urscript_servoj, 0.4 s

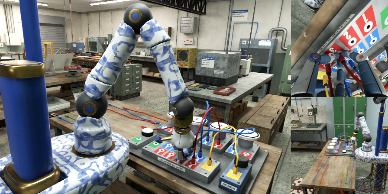R joints 45 23 -17 134 55 33 -127, 303 -250 914, 33 12 -94, 90 27 35, 6, tips 0 -8 140, 12 6 145, -9 9 144. Torso joints 571. Base. Camera -372 -610 1363, 74 62 -26, 64 -76 3
servoj([0.7835, 0.3958, -0.2967, 2.3424, 0.9611, 0.5819, -2.2099])
rq_move(243)
set_thumb([0.000, -0.008, 0.140])
set_index([0.012, 0.006, 0.145])
set_middle([-0.009, 0.009, 0.144])
set_torso([0.571])
set_base([0.000, 0.000, 0.0000])

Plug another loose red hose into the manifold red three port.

servoj([0.7350, 0.3520, -0.3312, 2.3426, 0.8773, 0.5842, -2.1117])
rq_move(199)
set_thumb([0.000, -0.025, 0.147])
set_index([0.021, 0.012, 0.147])
set_middle([-0.022, 0.012, 0.147])
set_base([0.000, 0.000, -0.0002])
